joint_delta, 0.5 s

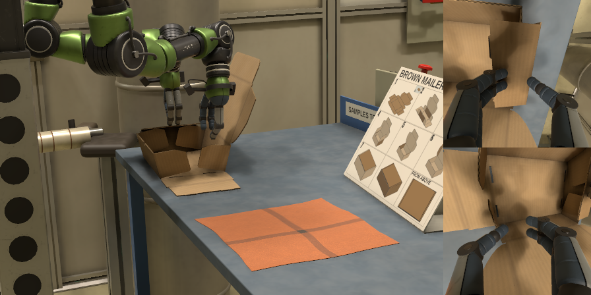R joints -32 0 96 -15 -110 -61, 386 -11 114, -7 34 -94, 5 94 34, 29, tips 0 -23 145, 12 23 147, -12 23 147. L joints -17 -16 108 -40 -98 -82, 351 213 105, 0 0 -100, 9 100 0, 32, tips 0 25 145, 12 -24 146, -12 -23 146. Torso joints 784. Base. Camera -243 -1759 536, 34 91 -25, 93 -36 -4

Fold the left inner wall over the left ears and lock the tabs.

R516514425446527424503t500498500i500501500m500501500 L500500500500500501501t500500500i500499501m500498500 B500500500
